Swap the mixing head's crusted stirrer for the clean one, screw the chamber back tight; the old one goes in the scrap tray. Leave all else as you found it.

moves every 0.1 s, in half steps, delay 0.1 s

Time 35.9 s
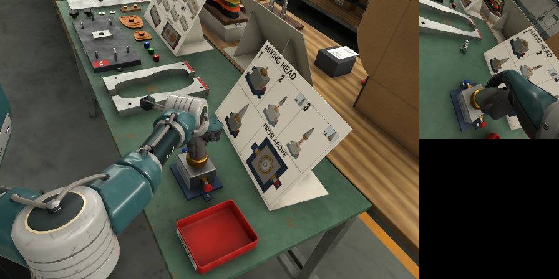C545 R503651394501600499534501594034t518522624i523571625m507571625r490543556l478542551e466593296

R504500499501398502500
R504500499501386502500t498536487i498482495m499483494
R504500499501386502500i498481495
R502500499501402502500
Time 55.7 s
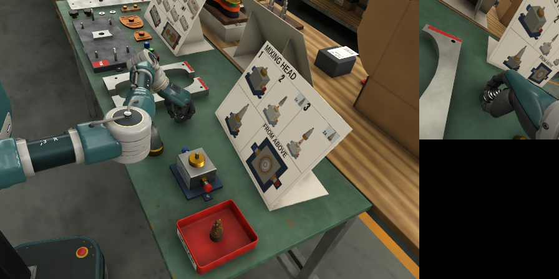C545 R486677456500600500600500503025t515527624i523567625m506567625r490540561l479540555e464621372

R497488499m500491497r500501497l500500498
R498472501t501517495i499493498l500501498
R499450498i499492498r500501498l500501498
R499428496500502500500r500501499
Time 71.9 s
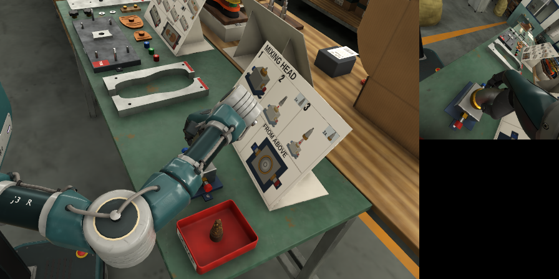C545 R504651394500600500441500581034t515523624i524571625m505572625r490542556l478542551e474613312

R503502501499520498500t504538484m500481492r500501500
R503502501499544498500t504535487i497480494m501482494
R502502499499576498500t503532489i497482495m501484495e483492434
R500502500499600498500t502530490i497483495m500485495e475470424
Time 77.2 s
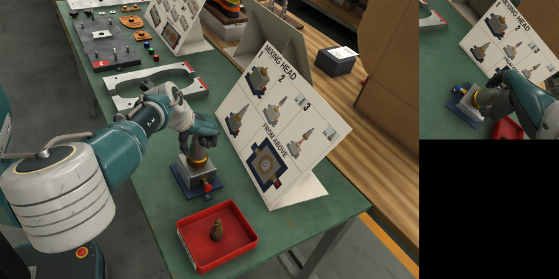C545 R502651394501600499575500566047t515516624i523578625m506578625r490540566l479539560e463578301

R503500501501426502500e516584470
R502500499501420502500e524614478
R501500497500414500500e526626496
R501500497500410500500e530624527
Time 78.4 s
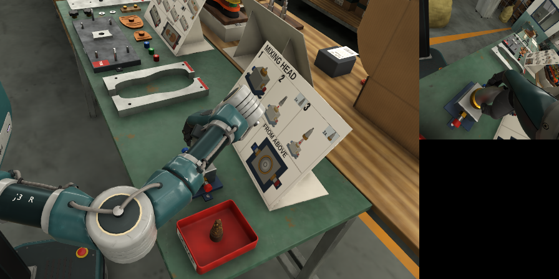C545 R504651394500600501434499575035t515523624i524574625m506573625r490540564l479539558e474613314

R496500501497580499500t505538484i498476493m499479492r500500497l501501497e481492430
R496500501497604499500e475476418
R496500501500610500500t506538484r500500497l500500498e471460425
R495502504502600499500r500501497l500500498
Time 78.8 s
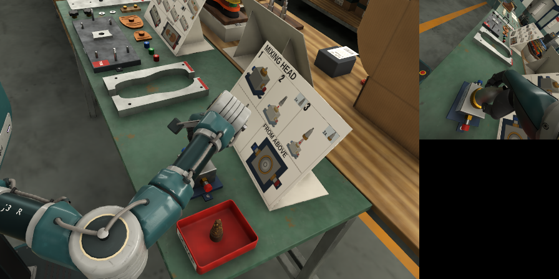C545 R504651394500600499476501597033t514525624i525573625m506573624r490540561l479540555e471611302

R495502504502592499500t507537485i496479494m500480493l500500498
R496502506500590500500t507536486m500481494r500501498l500501498
R496502506500590500500t507534487i497480495m500482494e494448500
R494502507499590498500t506534487i498481495m500483494r499501499l500501499
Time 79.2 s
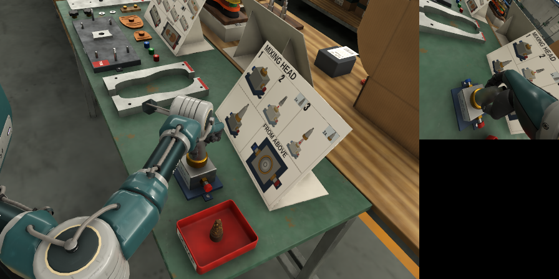C545 R503651394500600500541500591033t514524624i524573625m506572625r490541558l479540552e467603294

R494502507499594498500t506533488i498482495m500485495r499501499l500501499
R494502507500600500500t505532489e516470552
R494502507502608499500t506531489i498483496r500501499e520470574
R494502507499618498500m500486495r500502499e524474596
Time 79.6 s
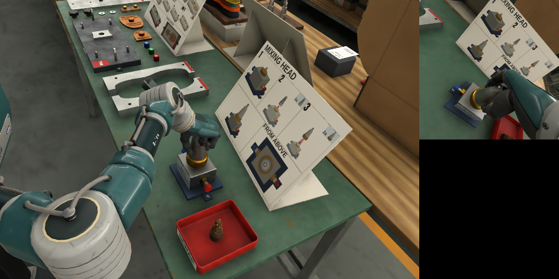C545 R503651394499600500592501540034t514523624i524572625m506571625r490542556l478541551e469593303

R497502508499626498500i498484496e523482615
R498502507500630500500
R498502507500628500500e507480624
R500502506500628500500e495464620
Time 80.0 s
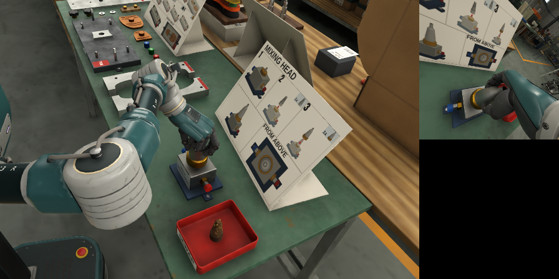C545 R502651394500600500594500467034t513523624i524572625m506571625r490543556l478541551e472591320

R500502506497628499500t508532488i498483495m500485495e485460615
R501502504499630498500e480472604
R503500503499614498500e479482585
R503500503500590500500t508533488i498482495m499484495
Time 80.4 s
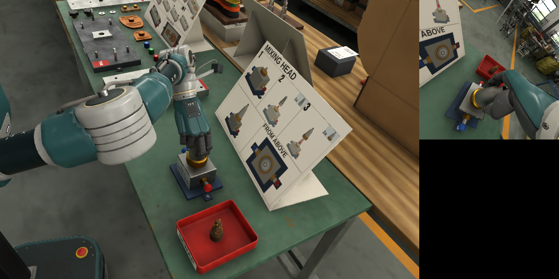C545 R503651394500600500534500406034t514523624i524572625m506572625r490543556l478541551e470584342

R503500503502558499500t504518496i499491498m500492498e497510531
R503498501501528497500t499500500i500499500m500499500
R503498501t500499500i500501500m501501500
Rt501499500i500501500m500501500
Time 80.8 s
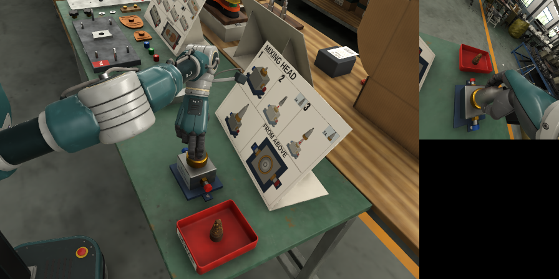C545 R503651394500600500490500401035t513522624i524573625m506572625r490543556l478541551e468584350

Rt501499500i500502500m500502500
Rt501498500i500503500m500502500
R498498501500500500500t501493500i500505500m501505500r500498504l500500502
Rt501494500i500503500m501506500r500499503l500499503
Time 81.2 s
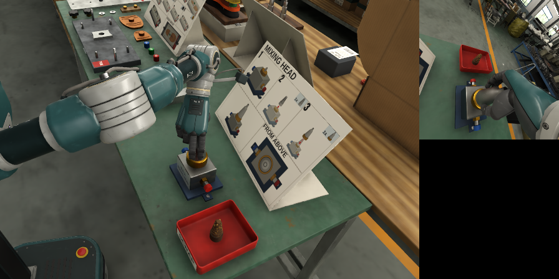C545 R504651394500600500489500401040t514520624i524576625m506575625r490543556l478541551e468584350

R496498501500496500500t501497500i500501500m500503500r500498507l501498506
R496500501500476500500i500499500m500499500r500499504
R496500501500452500500r500500504l500500503
R496500501500418500500r500500502l500500502
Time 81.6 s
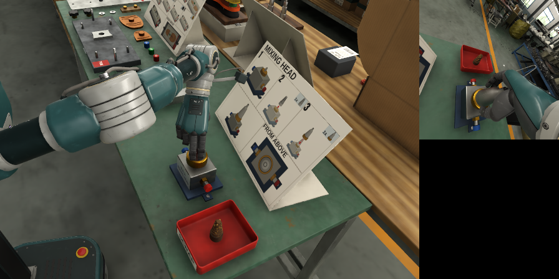C545 R504651394500600500495500400049t515515624i524578625m506580625r490541562l479539557e468583349

R496500501500390500500r500500502l500500502e494462446
R496498501500376500500
R494498502499374498500r500499501e493468415
R494500502500374500500r500499501
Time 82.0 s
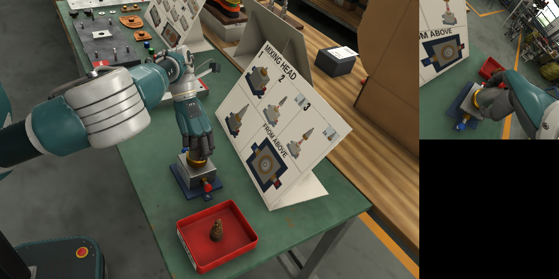C545 R503651395499600500560500420048t515515624i524578625m506578625r490541565l478539559e467576339

R496500500500374500500e492494391
R497500499502374499500r500500501
R498500501502374499500e489522382
R498500501502386499500
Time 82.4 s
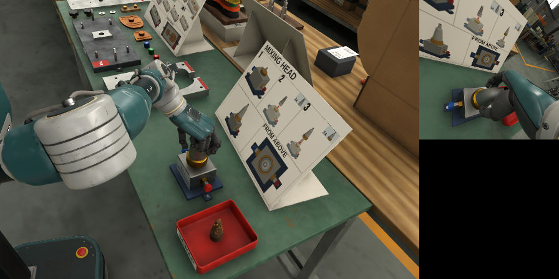C545 R502651395499600499600500496048t515515624i524578625m506578625r490540566l478539559e466575318

R500500500503400501500e486522426
R501500502501410502500
R503498501503418501500
R503500501503424501500
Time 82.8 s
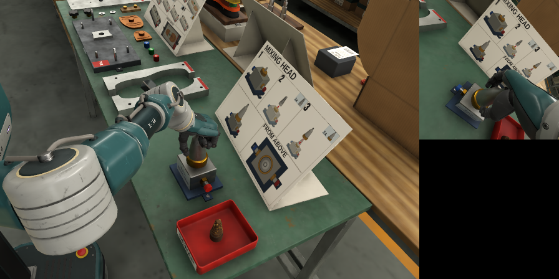C545 R502652394500600499576501564048t515515624i524578625m506578625r490540566l478539559e463579302

R504500499503426501500e513572472
R502500499500420500500e521600481
R501500497500414500500e527622498
R499500498500410500500e527620520
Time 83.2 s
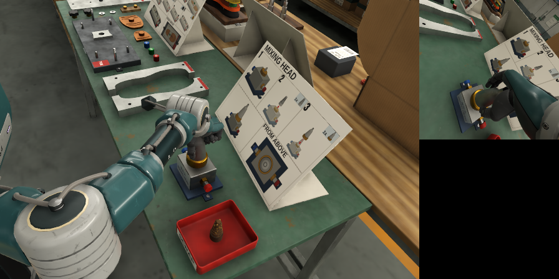C545 R503651394500600499533501594048t515515624i524578625m506578625r490540566l478539559e466593296

R499500498500398500500e532608554
R498500501500386500500t500502500i500498500m500498500
R499498503503396501500t500508500i500492500m500492500
R497498503503422501500t500503500i500498500m500498500
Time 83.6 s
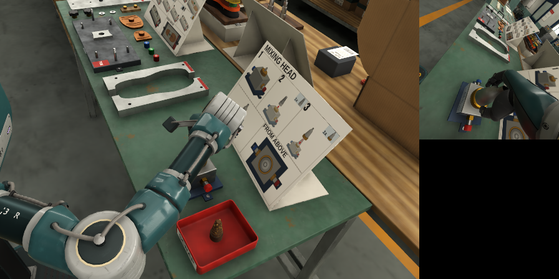C545 R504652394500600499465501594047t515516624i524577625m506578625r490540566l478540559e472613305

R496498501500456500500t501515498i499493499m500494498r500500498l501500499
R497498499497486499500t503527493i498487497m499489496r500500497l501500497
R498498501497518499500t504539485i498480495m499481493e496490484
R498498501497546499500i498480494r500500497l500500498
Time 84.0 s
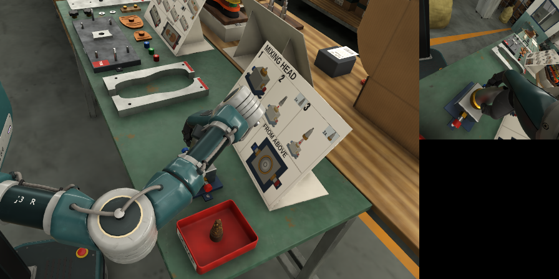C545 R504652394499600500434499575035t515523624i524574625m506573625r490540564l479540558e474615314

R498500501497578499500t505539484i497476493m500478492r500500497l500500498
R499500503499604498500l500501498e475482419
R497500503499610498500r500500497l501501498e473466425
R497502503500602500500i497478494m499479492l500501498
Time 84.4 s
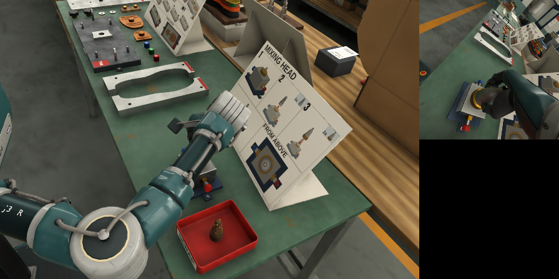C545 R503652394500600499476501597034t515524624i524573625m506573625r490540561l479540555e471612302

R497502503500594500500t505537485i497480495m499480493r500501497l500501498e482458464
R497502503500590500500t505536486i498481495m499482494l500500498
R496502506499590498500t504534487i498482495m500483494r500501498l500501498e494450502
R496502506500590500500t504532489i498483496m500484495r500501498
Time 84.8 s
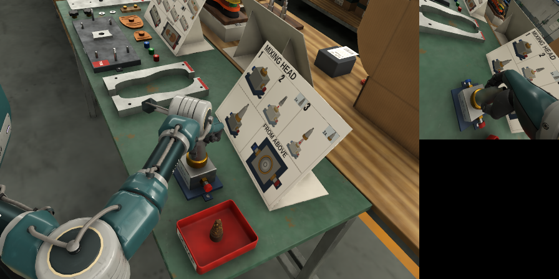C545 R503651394500600500542500591034t514523624i524572625m506572625r490541558l479541552e467604294

R495502504498596501500t505531489i497485496m500485495
R495502504498600501500t506530490m500486495r499501499e516470554
R495502504497608499500i498486496r499502499
R495502504497618499500t507529491i498486497e525474598
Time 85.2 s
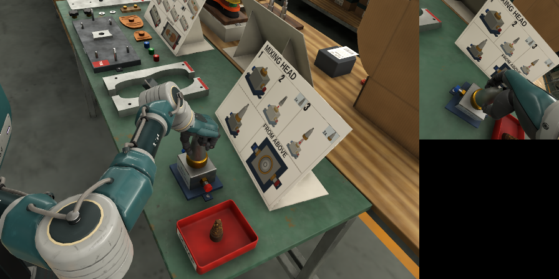C545 R503651394499600500589501546034t512523624i524571625m506572625r490542556l478542551e468596300

R498502505498626501500r500501500
R498502505498630501500e518488619
R498502505498630501500e503466625
R498502505496628501500e490452624
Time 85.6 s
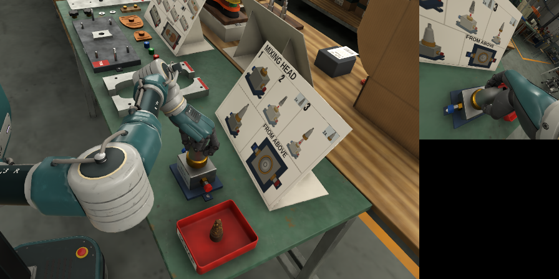C545 R503652394500600501594501465034t513522624i524572625m506572625r490543556l478542551e473592320

R500502504496628501500t507530490e482458614
R501502504499628503500e478470605
R501500504498612501500t508531490i498485496m499485495e482490582
R501500504500586500500e488500558
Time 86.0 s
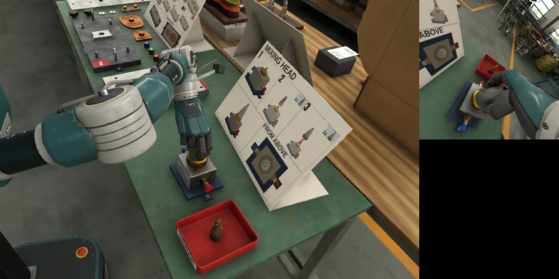C545 R503652394500600500532500405034t512523624i524572625m506572625r490543556l478542551e470584343

R501500504501554502500t504515497i499493499m500493498e492502535
R500498504501526502500t500499500i500500501m501500500
Ri500501500m501501500
R499498503t501498500i500501500m501501500
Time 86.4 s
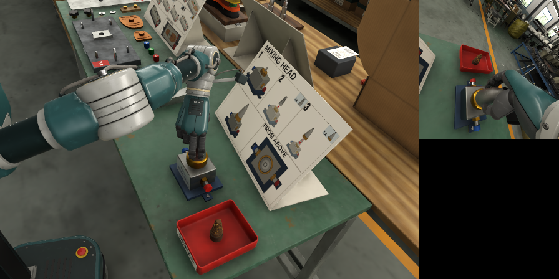C545 R503652394500600500489500401036t511522624i524573626m506573625r490543556l478542551e468583351

Rt501498500i500502499m500501499
Rt501497500i500503500m500502500
Rt501494500i500504500m500505500r500500503l500500502
Rt502495500m500505500r500498506l501498505
